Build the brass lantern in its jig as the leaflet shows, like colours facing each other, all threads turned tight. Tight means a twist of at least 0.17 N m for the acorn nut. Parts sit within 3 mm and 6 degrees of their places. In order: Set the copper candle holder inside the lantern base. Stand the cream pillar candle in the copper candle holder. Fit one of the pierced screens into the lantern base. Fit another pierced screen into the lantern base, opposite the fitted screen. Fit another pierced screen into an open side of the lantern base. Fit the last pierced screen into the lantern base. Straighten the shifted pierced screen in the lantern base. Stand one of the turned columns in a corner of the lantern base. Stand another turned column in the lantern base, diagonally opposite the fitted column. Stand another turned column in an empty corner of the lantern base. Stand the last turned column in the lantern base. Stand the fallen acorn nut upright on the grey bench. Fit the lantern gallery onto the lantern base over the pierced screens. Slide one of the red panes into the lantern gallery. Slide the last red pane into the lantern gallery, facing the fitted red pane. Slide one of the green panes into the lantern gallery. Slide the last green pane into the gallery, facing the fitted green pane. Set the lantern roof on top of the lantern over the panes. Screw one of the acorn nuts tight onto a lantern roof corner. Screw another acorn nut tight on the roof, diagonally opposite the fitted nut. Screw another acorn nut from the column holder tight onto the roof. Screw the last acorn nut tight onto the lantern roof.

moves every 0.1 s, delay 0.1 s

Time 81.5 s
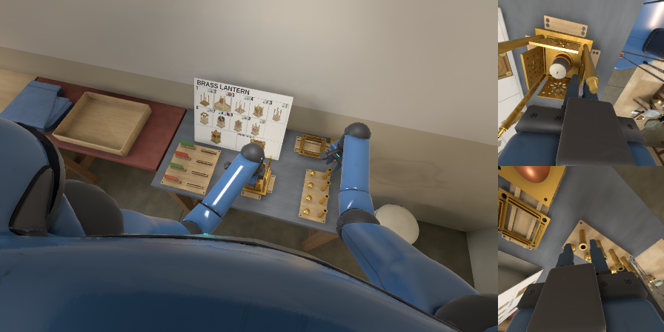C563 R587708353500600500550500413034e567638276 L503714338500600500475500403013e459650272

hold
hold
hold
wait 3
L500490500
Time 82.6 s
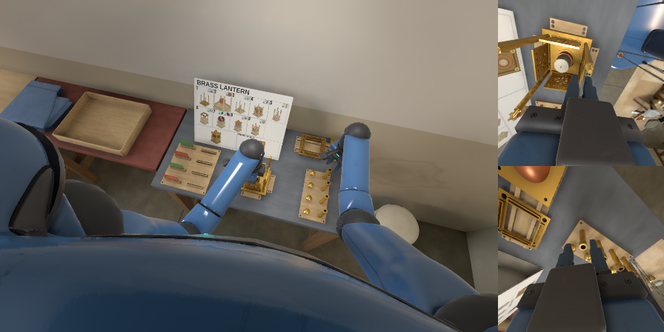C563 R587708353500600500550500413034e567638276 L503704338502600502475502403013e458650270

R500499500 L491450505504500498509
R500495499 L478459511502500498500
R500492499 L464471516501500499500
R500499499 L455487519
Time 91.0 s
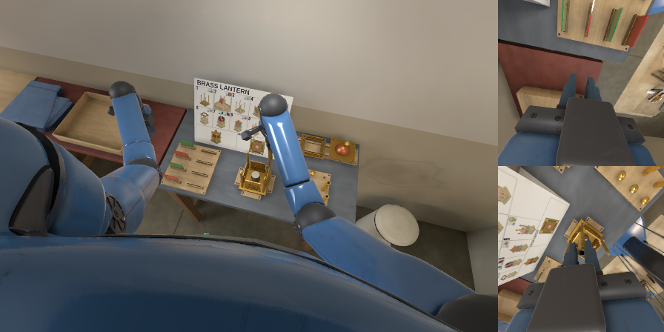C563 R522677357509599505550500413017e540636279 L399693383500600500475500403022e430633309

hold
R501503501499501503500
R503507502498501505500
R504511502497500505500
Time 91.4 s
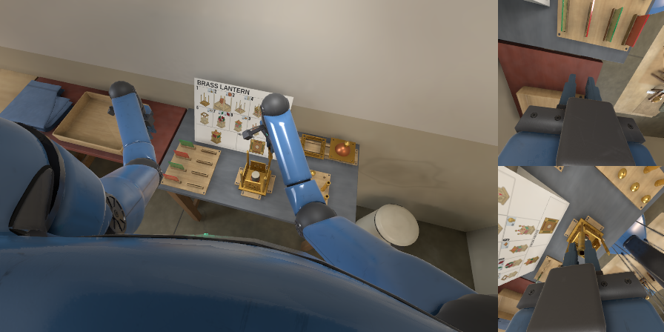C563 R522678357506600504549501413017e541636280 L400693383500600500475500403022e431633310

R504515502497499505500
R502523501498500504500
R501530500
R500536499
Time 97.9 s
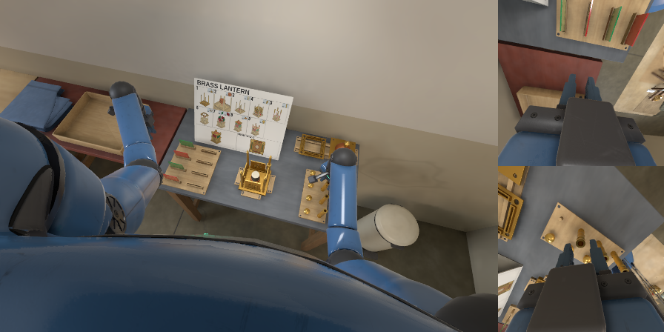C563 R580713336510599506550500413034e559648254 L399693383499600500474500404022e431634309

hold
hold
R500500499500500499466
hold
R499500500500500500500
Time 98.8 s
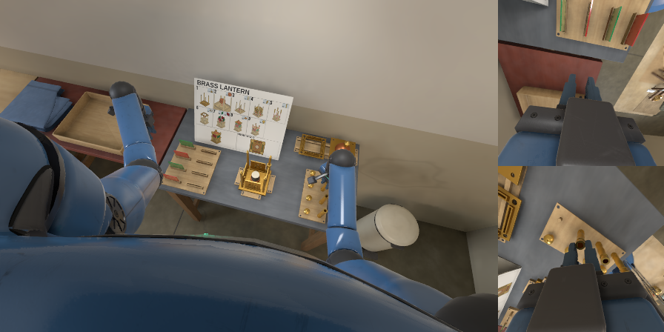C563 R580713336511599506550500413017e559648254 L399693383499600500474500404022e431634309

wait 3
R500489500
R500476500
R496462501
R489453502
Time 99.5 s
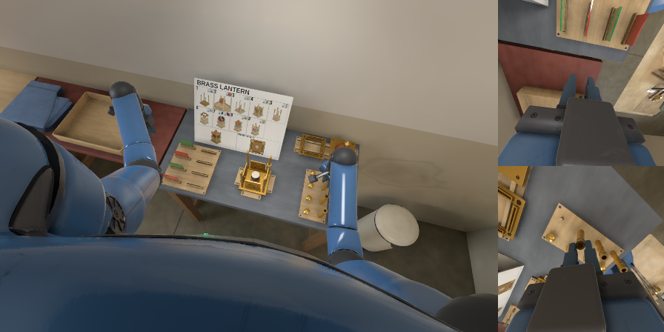C563 R580708336511599506550500413017e559648253 L399693383499600500474500404022e431634309

R475458507501500499500
R460470511502500499500
R452478513502500499500
R449482513502500499500
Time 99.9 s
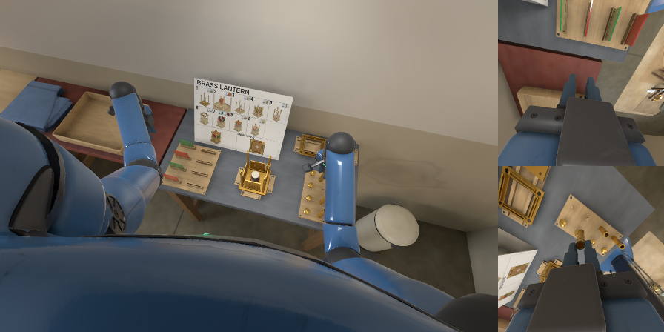C563 R569691339512599508550501414017e557648256 L399693383499600500474500404022e431634309

R448484512502500499500
R449485509502500499500
R449484507502500499500
R448484504502499499500
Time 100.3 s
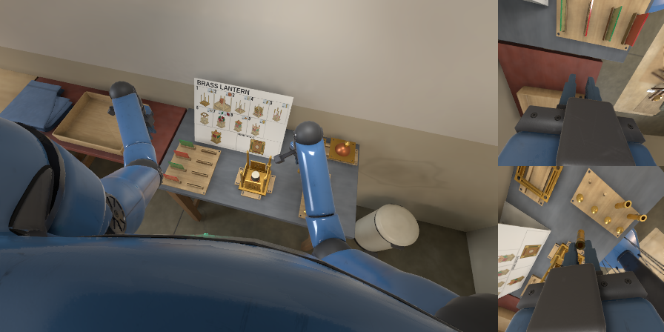C563 R546683344514598511550503414017e551646261 L400693383499600500474500404022e431634309

R447483501502499499500
R447483498502500499500
R448484495502500499500
R449484492502500499500
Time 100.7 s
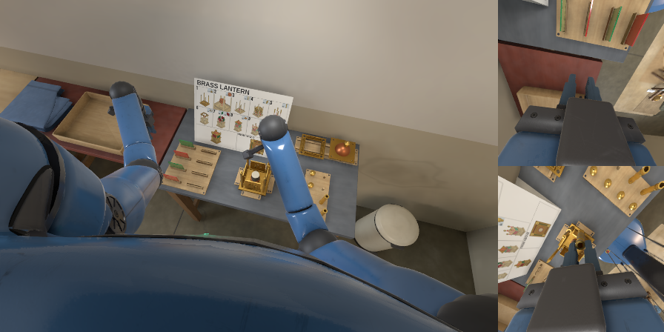C563 R522676345516598514551504414017e542643266 L399693383499600500474500404022e431634309

R449484490502500499500
R450485489502499499500
R457491490501500499500
R465498491499501498500
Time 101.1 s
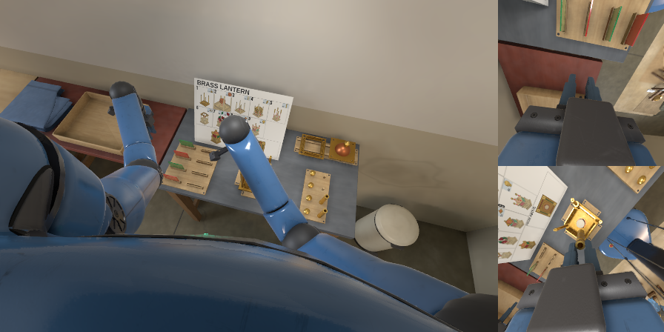C563 R500669341518597517551506414017e531640268 L400693383499600500474500404022e431634309

R478507494497501498500
R491512497496501498500
R498508499
L501499500
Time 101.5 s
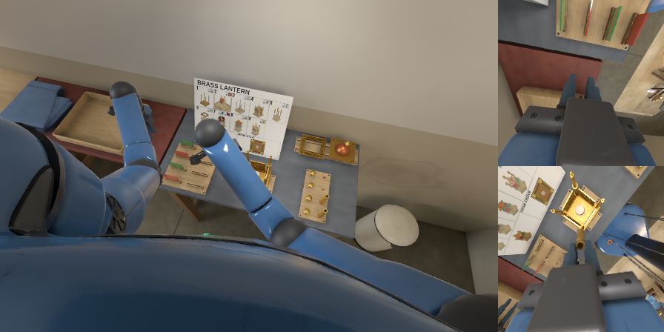C563 R489672338522597513550500413017e525636270 L400693383500600500474500404022e431634309

hold
hold
R500500499500500499500
R500500500
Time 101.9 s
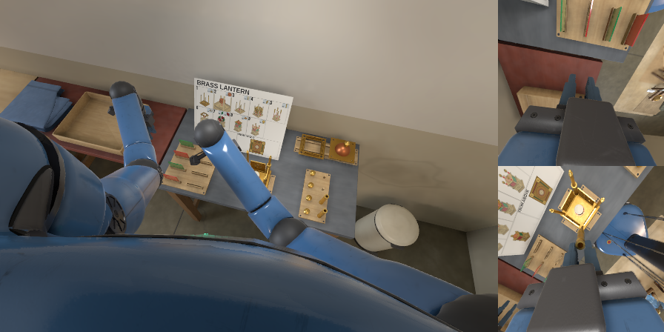C563 R489672338522597513550500413017e524636270 L400693383499600500474500404022e431634309

hold
hold
hold
hold
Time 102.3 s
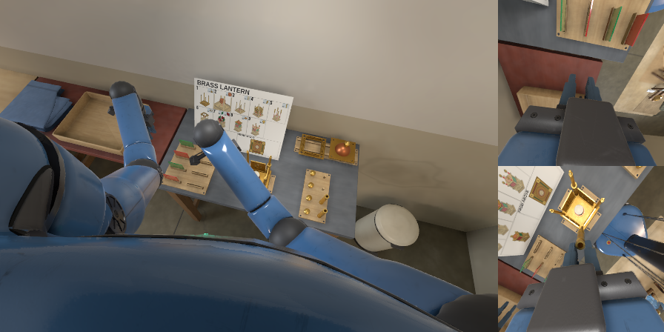C563 R489672338523596513550500413017e524636270 L400693383499600500474500404022e431634309

R500500499
R500503500
R500505500
R501505500
R500505500501499501500
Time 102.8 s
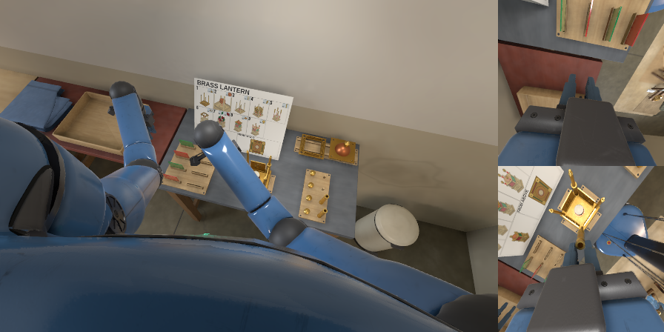C563 R489674338523596513550500413017e524636270 L400693383500600500474500404022e431634309

R500505500
R500504499500500500500
R501504500
R501503501500500501500
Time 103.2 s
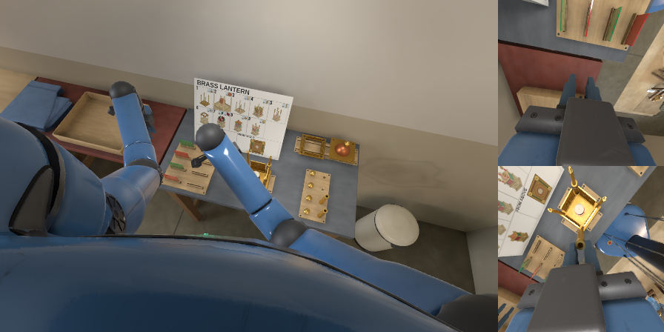C563 R489676338522597514550501414017e525637269 L400693383499600500474500404022e431634309

R502502501499500503500
R502501501
R501500500499500501500
hold
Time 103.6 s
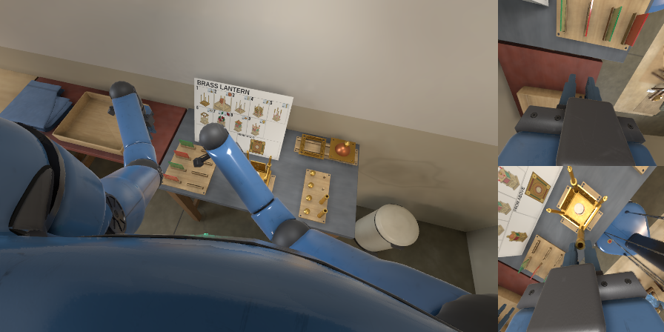C563 R490677338520597512550501414017e526637270 L400693383500600500474500404022e431634309

hold
R502503501498500503500
R504508503497500506500
R504516502497500506500
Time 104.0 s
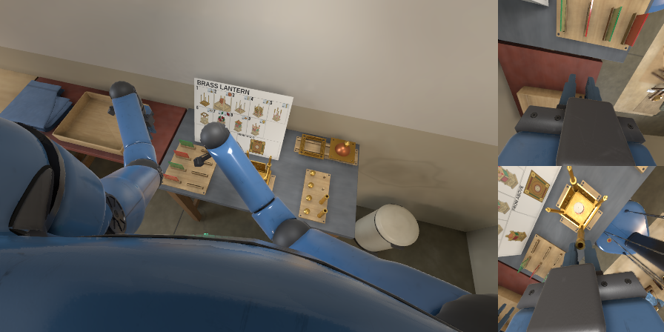C563 R490678339518598511550500414017e527637270 L400693383500600500474500404022e431634309

R503523501497500505500
R502533501
R501541501
R500545500
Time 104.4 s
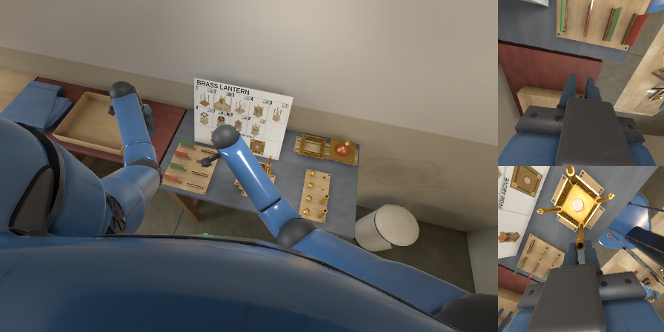C563 R491689339511599506550500413017e530638270 L399693383499600500474500404022e431634309

R499544500
R500536500
R500526500
R500516500
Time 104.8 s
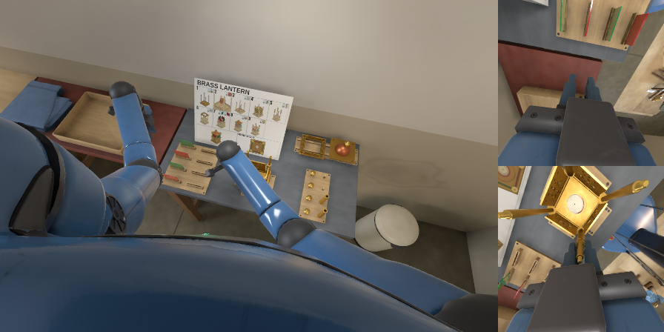C563 R491708340511599507550500413017e530638270 L400693383499600500474500404022e431634309

R500507500
R500502500
hold
hold
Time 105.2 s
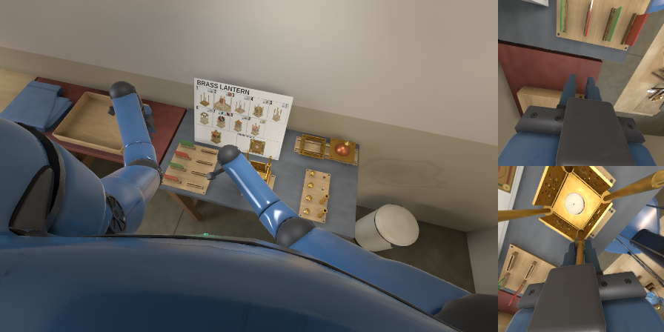C563 R491712340511599507550501413017e529638271 L400693383499600500474500404022e431634309

R500500500500500500510
hold
hold
hold
hold
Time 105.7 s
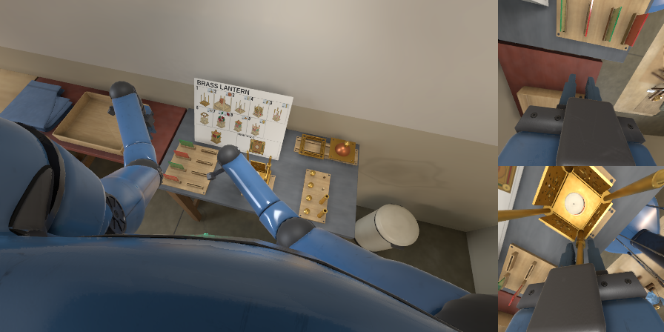C563 R491712340511599507550500413027e529638271 L400693383499600500474500404022e431634309

hold
hold
hold
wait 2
R500490499
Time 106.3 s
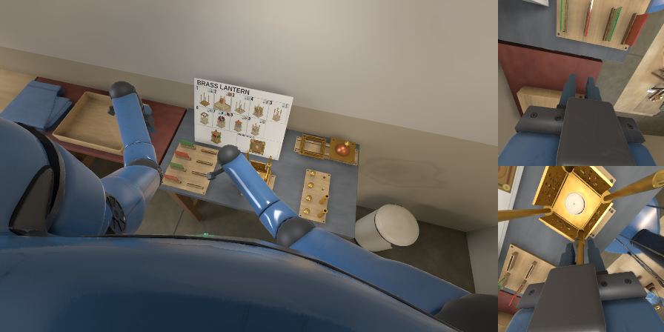C563 R491712340511599507550501413027e529638271 L400693383499600500474500404022e431634309

R500477499
R500462500
R501451500
R506448499500497500500
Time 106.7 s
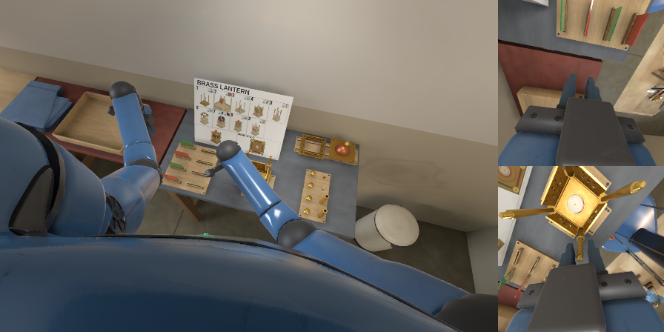C563 R491703339511599507550501413027e530639269 L400693383500600500474500404022e431634309

R513451497500493500507
R524467495499488500500
R532484495499483499500
R536498494499481499500
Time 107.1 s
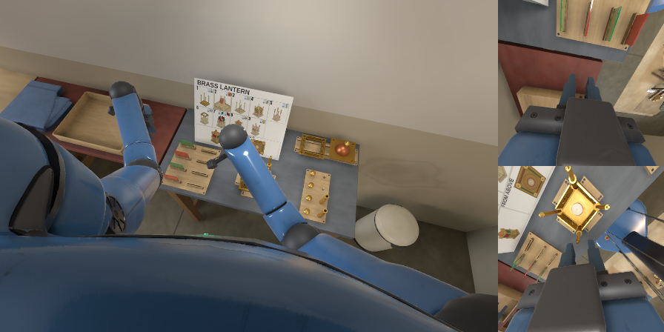C563 R499682338509599508562501421027e536642266 L400693383500600500474500404022e431634309

R536507494500481500500
R536511494500482500500
R536511494500482499500
R535511493500481499500 L500500500
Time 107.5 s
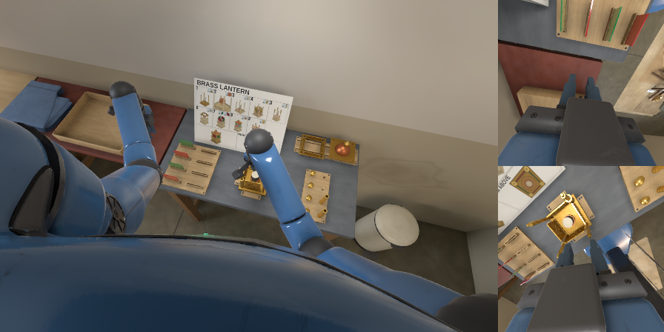C563 R513684336506599510580501440034e542645260 L400693383500600500474500404022e431634309

R535511493500481500500
R535511494500481500500
R535511494500481499500
R535511493500482499500
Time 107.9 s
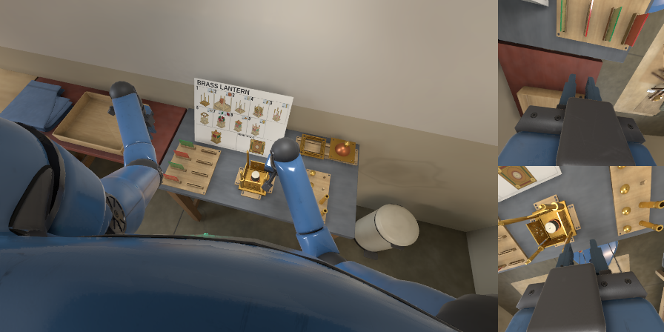C563 R529689333503599512594501465034e550648251 L400693383500600500474500404022e431634309

R535511494500482500500
R535511494500481499500
R535511494500481499500
R535511494500481500500
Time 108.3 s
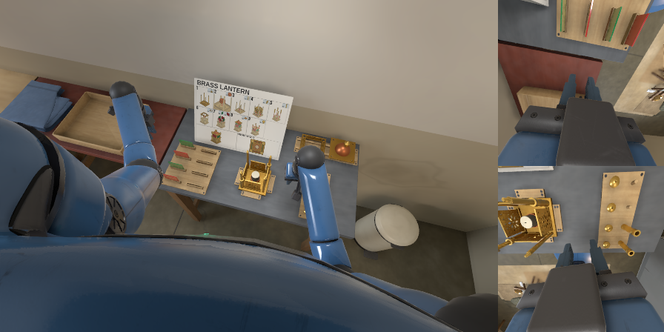C563 R544694330500599512600500493034e554650245 L400693383500600500474500404022e431634309

R535511493500481500500
R535511493500482499500
R535511493500482499500
R535511493500481499500
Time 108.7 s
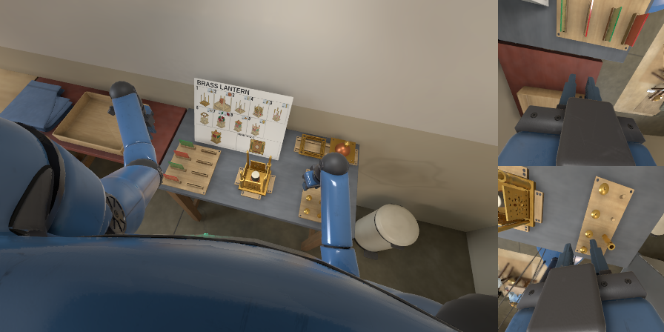C563 R560699327497599512598501522034e556650241 L400693383500600500474500404022e431634309

R534511494500482499500
R526514495500486499500
R517514497500491500500
R508509498500495500500
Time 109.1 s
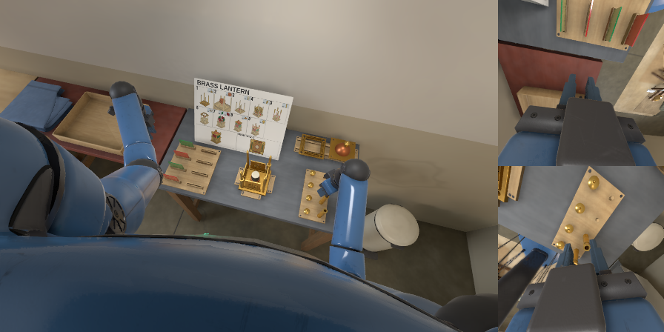C563 R574705325494599511589500546034e558650241 L400693383500600500474500404022e431634309

hold
hold
R500499500
hold
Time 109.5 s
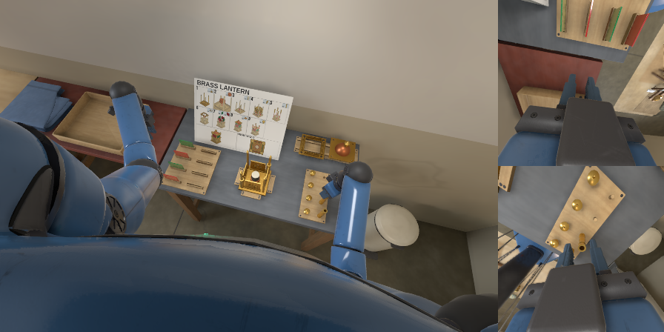C563 R576707324494599510586500550034e558650241 L400693383499600500474500404022e431634309

hold
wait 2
R500505500
R500510499500501500500
R500512499
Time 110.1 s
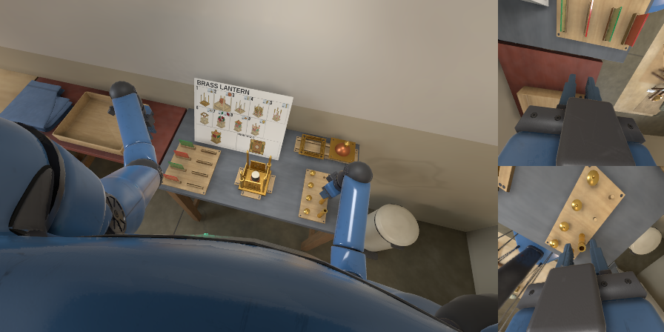C563 R576708324494599510586500550034e558650241 L400693383499600500474500404022e431634309

R500511500
R500506500
hold
hold
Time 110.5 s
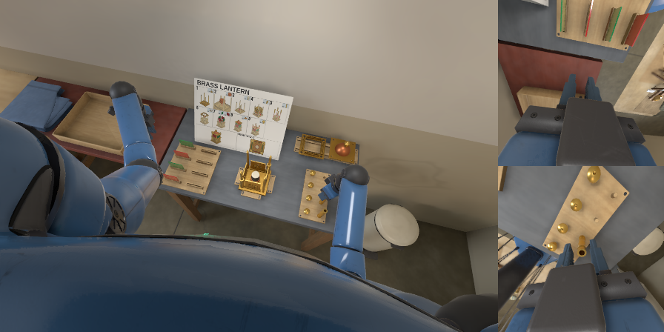C563 R576713324494599510587500549034e558650241 L400693383499600500474500404022e431634309

R500500500500500499466
hold
R500500500500500500500
hold
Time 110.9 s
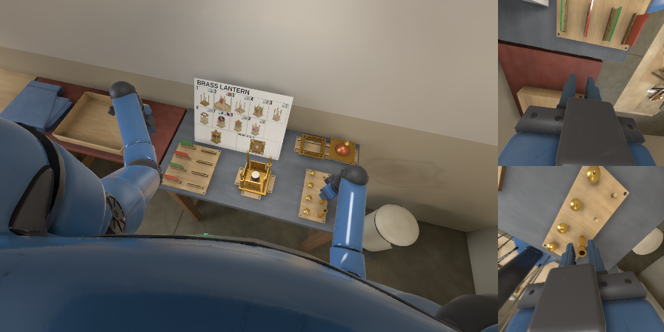C563 R576713324495599510587500549019e558650241 L400693383499600500474500404022e431634309

hold
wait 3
R500490500
R500478500
R497464501
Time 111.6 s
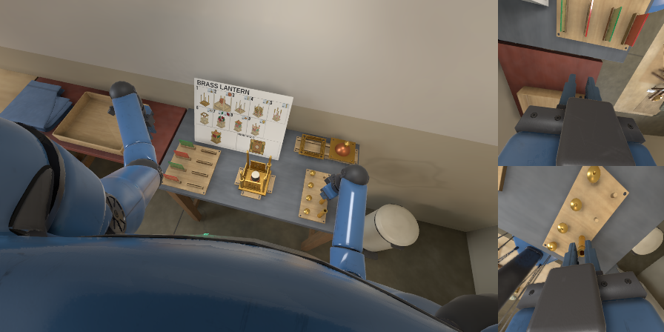C563 R576710324494599511587500549017e558650241 L400693383499600500474500404022e431634309

R492454503
R483453508501500501500
R473459513
R464468519501500501500
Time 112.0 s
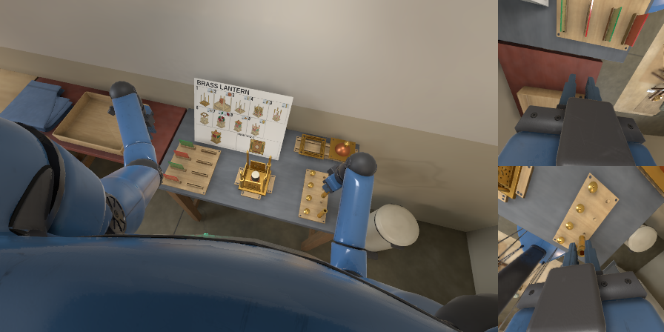C563 R573693326494599511587500549017e558650243 L400693383499600500474500404022e431634309

R457477522502499501500
R455483523502499502500
R454485523502500502500
R454486522502500502500
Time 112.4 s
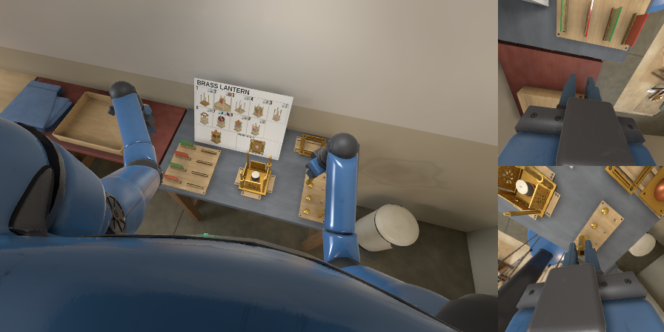C563 R555682335493599514587499550017e556649251 L400693383499600500474500404022e431634309

R454486522503500502500
R454485523
R454485523502500501500
R454485523503500502500
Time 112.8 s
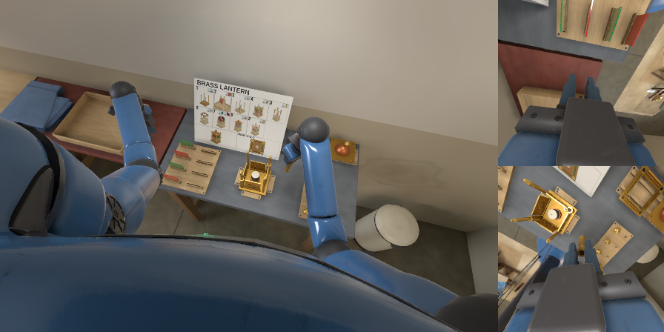C563 R534675345491598517587499550017e551646262 L400693383499600500474500404022e431634309

R455485523503500502500
R455485522502500502500
R455487522502500501500
R462493519502500501500
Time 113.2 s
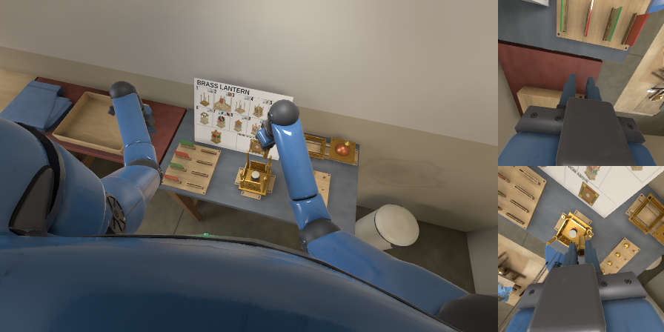C563 R513669356489597520587500549017e543640273 L400693383499600500474500404022e431634309

R470500514502500501500
R482508508
R493512504
R498508501
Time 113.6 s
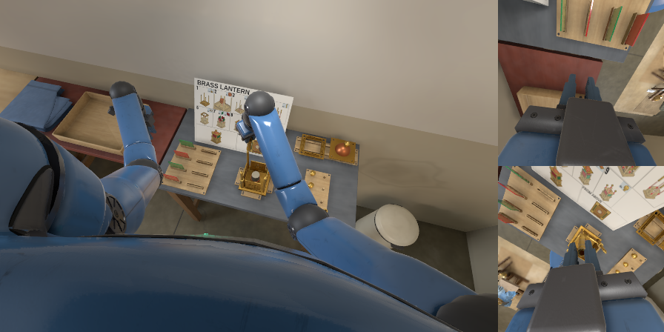C563 R500669362488597522587499549017e536635279 L400693383500600500474500404022e431634309

hold
hold
hold
hold
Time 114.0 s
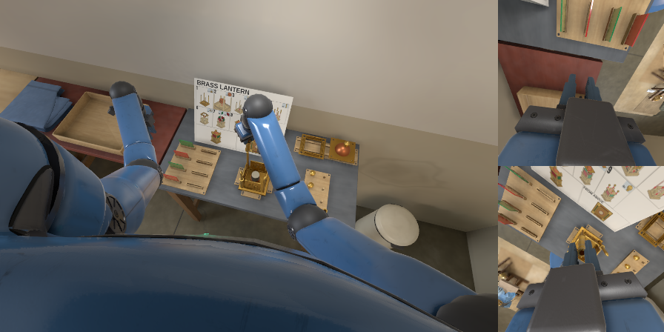C563 R499671363488597522587499549017e536636279 L400693383499600500474500404022e431634309

hold
R501499500
hold
hold
hold
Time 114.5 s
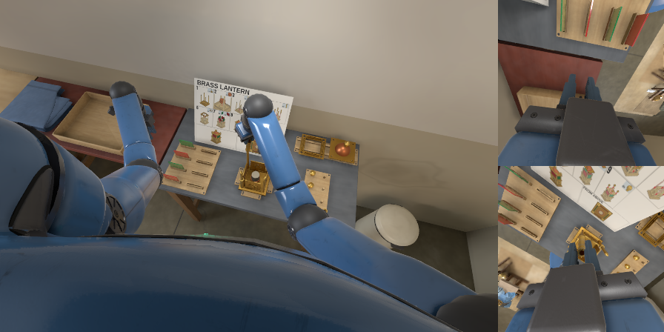C563 R499671363488597522587499549017e536636279 L400693383499600500474500404022e431634309

R500501500
R500503499500499501500
R501504499
R501504499501500500500
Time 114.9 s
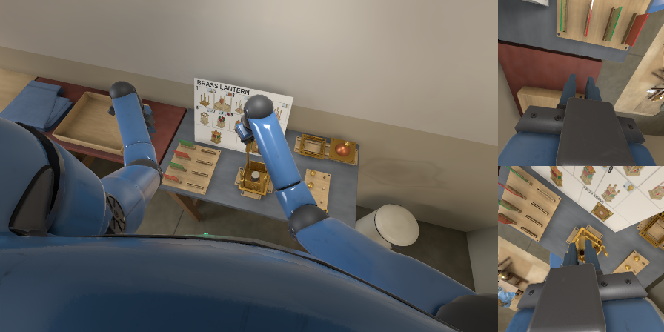C563 R500672363487597522587500550017e537636278 L400693383500600500474500404022e431634309

R501505499
R501505498
R500505499
R499504501
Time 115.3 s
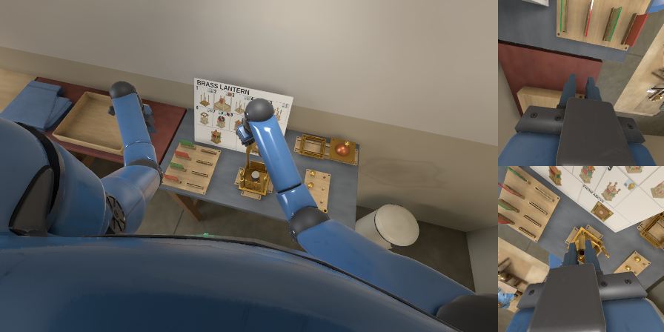C563 R500675362487596523587499550017e537637277 L400693383499600500474500404022e431634309

R499503502499500500500
R499502502497500499500
R499502501497500498500
hold
